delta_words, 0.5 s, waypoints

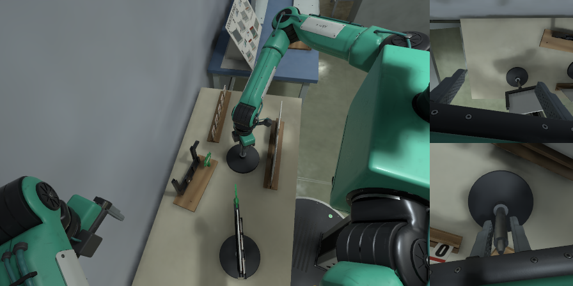R 50 886 537, 0 100 -1, 32 -1 -95, 27. L -259 480 84, 0 100 0, 40 0 92, 110. Base. Camera 996, -7 84 53, 100 8 0

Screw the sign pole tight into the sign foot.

R right 0 cw 1 close 27 L right 0 B500500500
